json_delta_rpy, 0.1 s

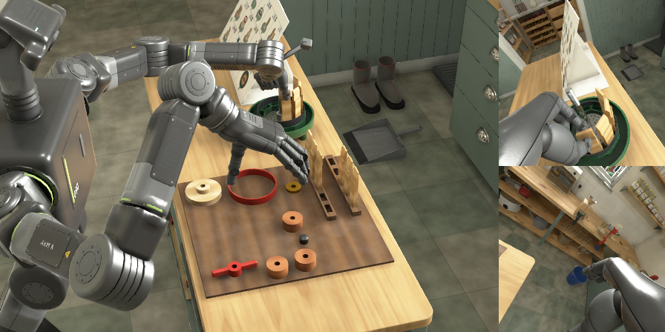R 458 -204 514, 7 -5 -100, 99 9 7, 96, tips 15 -12 123, 21 106 124, 4 106 125, -13 107 122, -28 104 102. L 481 588 159, 29 8 -95, 36 -93 3, 0, tips 15 -36 124, 17 -54 126, 6 -45 63, -10 -42 56, -22 -42 51. Base. Camera 502 -1255 1357, -5 79 -62, 100 4 -4

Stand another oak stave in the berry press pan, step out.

{"left": {"position": {"x": -0.3, "y": 0.1, "z": -2.1}, "thumb": {"thumb_x": 1.4, "thumb_y": 0.6, "thumb_z": 0.6}}}
